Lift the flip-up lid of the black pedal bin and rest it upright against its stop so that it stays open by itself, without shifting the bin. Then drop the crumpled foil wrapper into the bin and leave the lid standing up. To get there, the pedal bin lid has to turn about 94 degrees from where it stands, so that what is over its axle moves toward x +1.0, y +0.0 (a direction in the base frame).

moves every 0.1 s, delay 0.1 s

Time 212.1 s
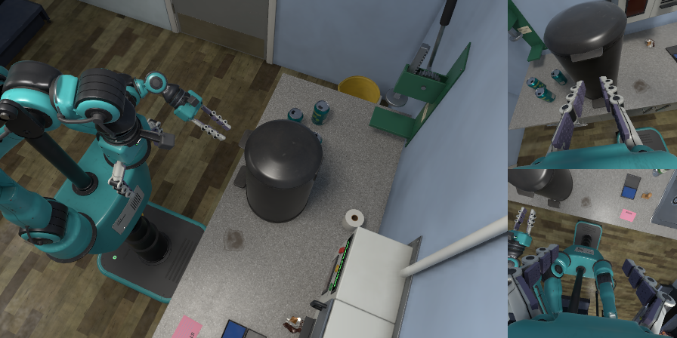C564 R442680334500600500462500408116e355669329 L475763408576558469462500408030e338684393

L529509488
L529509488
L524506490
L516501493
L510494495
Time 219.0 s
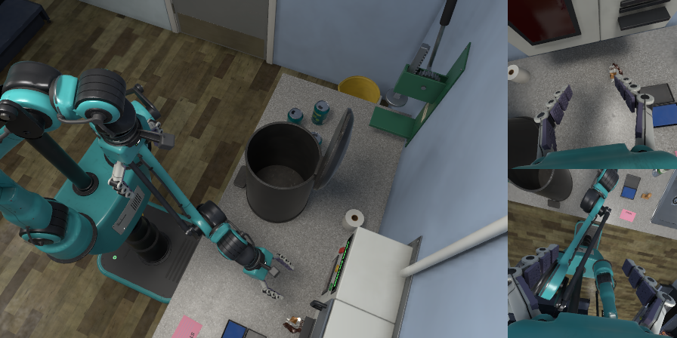C564 R442680334500600500462500408116e354669329 L524804292559576475463498407088e428696366

L497549456501500503503
L497547458
L497542462501500502500
L497532472
L497521481
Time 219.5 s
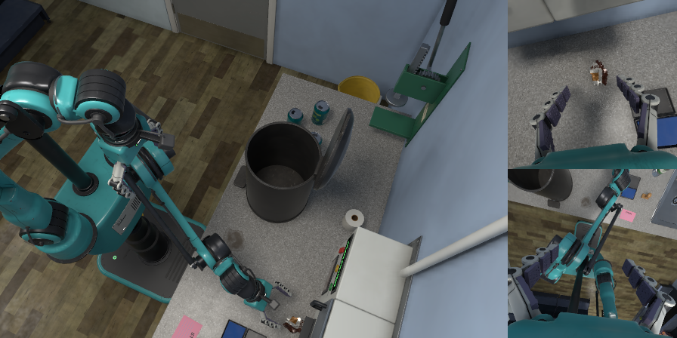C564 R442680334500600500462500408116e354669329 L523824274557579476464498407091e433714352

L499510491
hold
hold
L499498501
hold
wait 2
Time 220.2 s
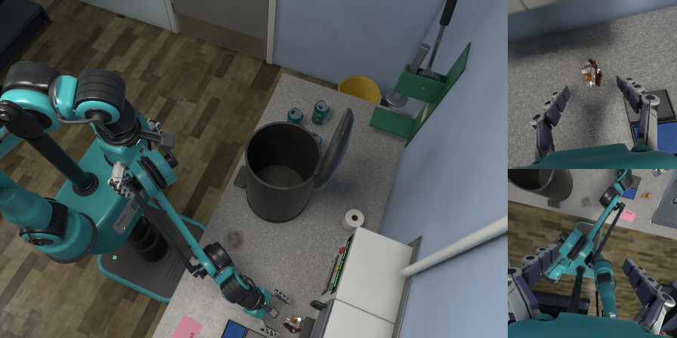C564 R442680334500600500462500408116e354669329 L523827271557579476463498407091e434718350

L500498502
hold
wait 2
L502501500
L506506499
L512515496
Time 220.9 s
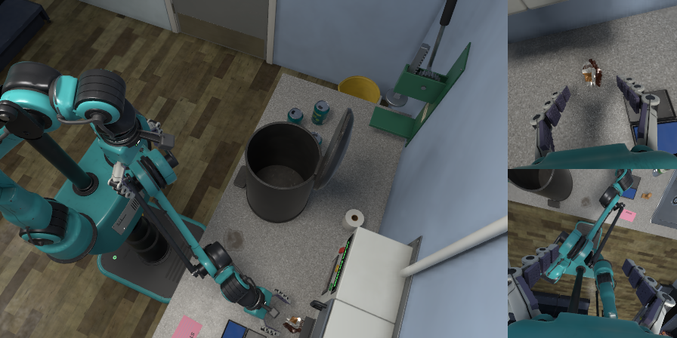C564 R442680334500600500462500408116e354669329 L524828272557579476463498407091e435719350

L517523494
L521528492
L522529492500500500497
L519525493499500500497
L514520495499500500497
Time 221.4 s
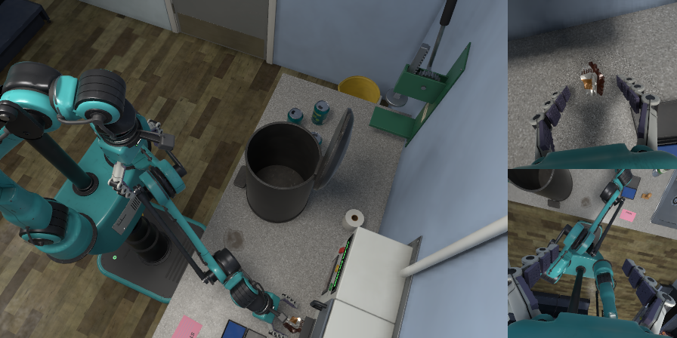C564 R442680334500600500462500408116e354669329 L532839268557579476464498407088e440733347

L510514497
L507510498
L505506499
hold
hold
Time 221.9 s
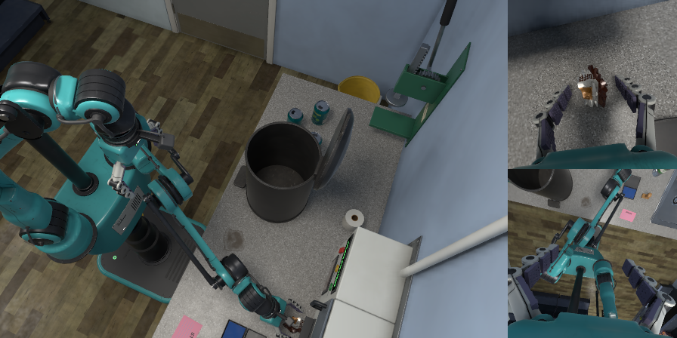C564 R442680334500600500462500408116e354669329 L536845267557579475464497407086e441740347

L499498501500500500460
L499498501500500500460
L499498501500500500460
L499498501500500500461
hold
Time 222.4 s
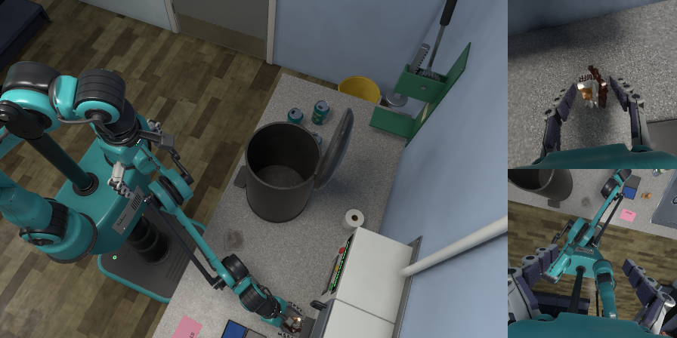C564 R442680334500600500462500408116e354669329 L536845267557579476464497407054e441740347

hold
hold
hold
hold
hold
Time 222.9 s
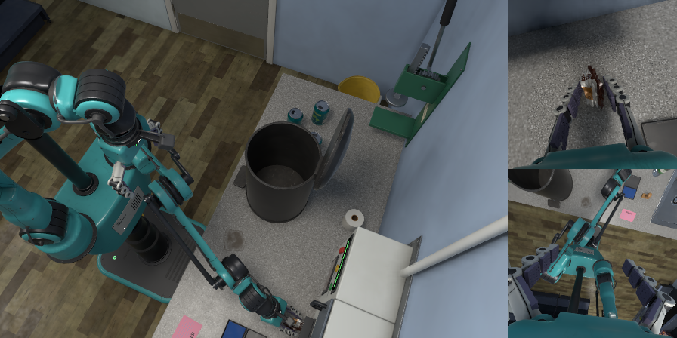C564 R442680334500600500462500408116e354669329 L536845267557579476464497407043e441739347

L498493501500500500496
L495485503
L490471508
L484459515
L478451524501500500500
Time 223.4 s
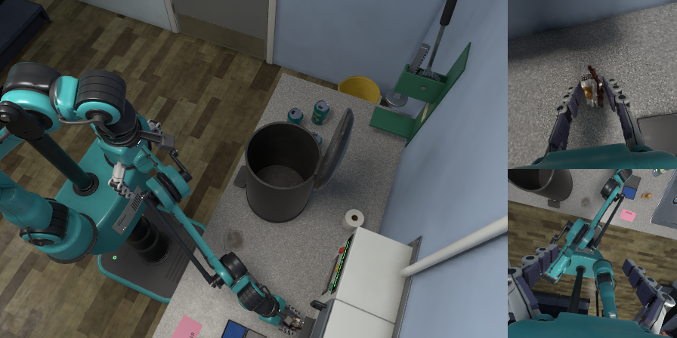C564 R442680334500600500462500408116e354669329 L532835270557579475464497407042e440731348

L475448532501499501500
L473447538502499501500
L473447541502499501500
L472448541502499501500
L472448541502499501500
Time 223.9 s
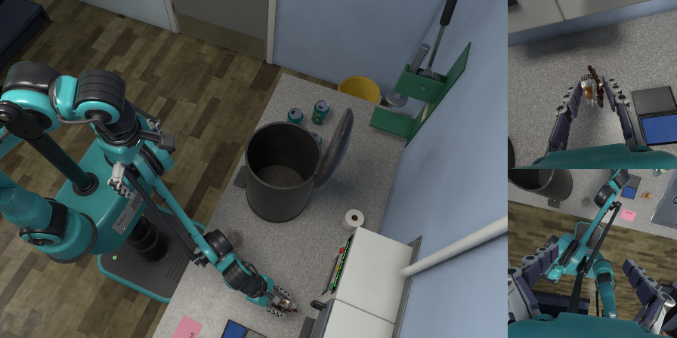C564 R442680334500600500462500408116e354669329 L521813285556580478464499407042e431705358

L472448541502499501500
L472448542502499501500
L472448542502499501500
L472448541502499501500
L472448541502499501500
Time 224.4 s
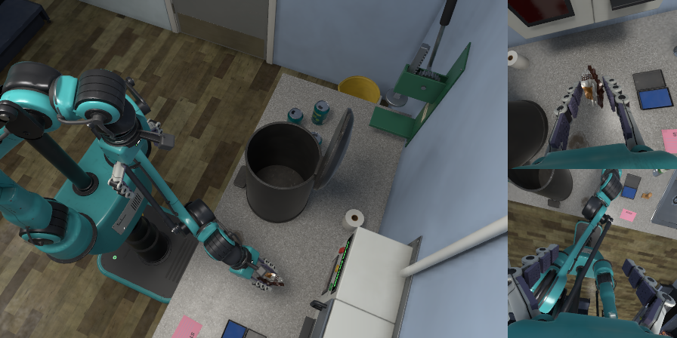C564 R442680334500600500462500408116e355669329 L509792302554582481465501406042e418684375

L472448540
L472448541502499501500
L472448541
L472448542502499501500
L474449542
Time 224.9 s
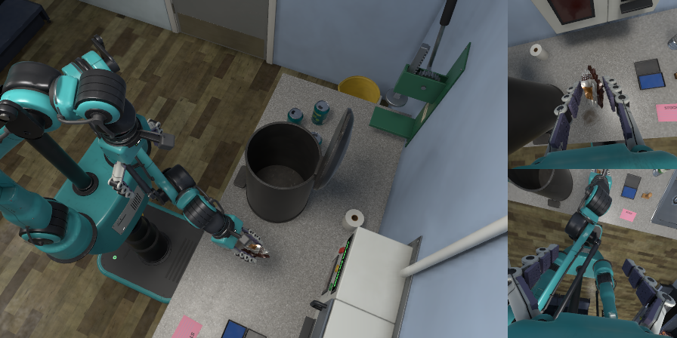C564 R442680334500600500462500408116e355669329 L498772318553583483466502406042e399672395

L478450545502498501500
L483452549
L492455554502498501500
L500459557502499501500
L511465560503499501500
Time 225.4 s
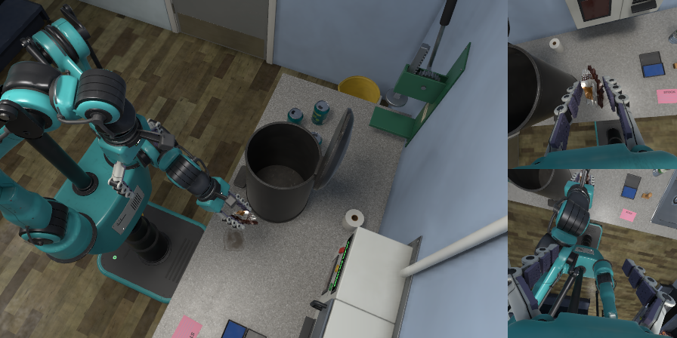C564 R442680335500600500462500408116e355669329 L492752341551585486468504405042e381669413

L519472561
L528479560503498500500
L535485559502498500500
L539489558502498501500
L542493557502499501500
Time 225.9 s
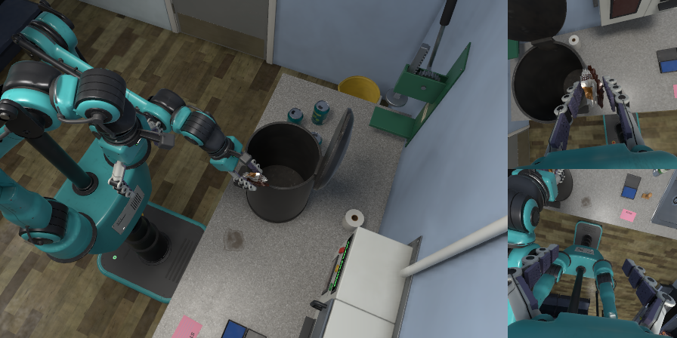C564 R442680335500600500462500408116e355669329 L503745364550586489469505405042e375669415

L542498556503499501500
L541504554
L535517547502499500500
L528530538502499500500
L518542524
